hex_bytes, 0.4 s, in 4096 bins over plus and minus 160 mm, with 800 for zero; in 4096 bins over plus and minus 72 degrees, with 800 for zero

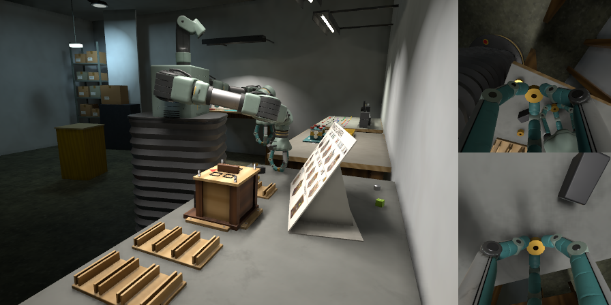R 245 370 1323, 0 100 0, -25 0 97, 21, tips 0 -17 146, 16 10 147, -16 9 145. L 181 270 1454, 0 100 0, 87 0 49, 20, tips 0 17 145, 16 -10 146, -16 -9 147. Base. Camera 387, 0 22 98, 100 -1 0

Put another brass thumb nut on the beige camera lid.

80A7EB75C8018037E4F57800800800800800800800800800800800800800800800F65800800800800800800800800800800800800
